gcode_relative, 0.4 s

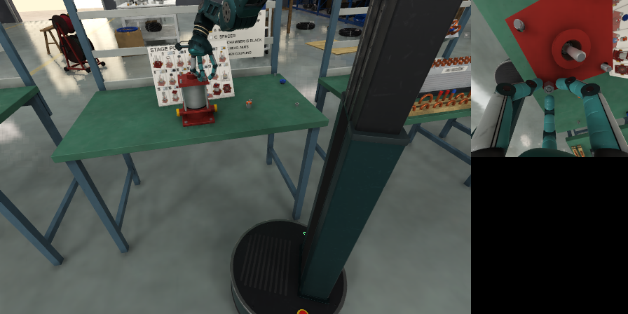R 450 -347 990, -3 -4 -100, -43 -90 4, 28, tips 0 -22 152, 19 11 153, -20 11 153. Base. Camera 64 584 1328, 21 -76 -62, -97 -25 -3

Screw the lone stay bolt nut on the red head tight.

G91 G1 X0.5 Y0.7 Z0.3 A0.0 B-0.3 C18.7 S27.4
M100 (middle) 1.0 -0.7 0.0
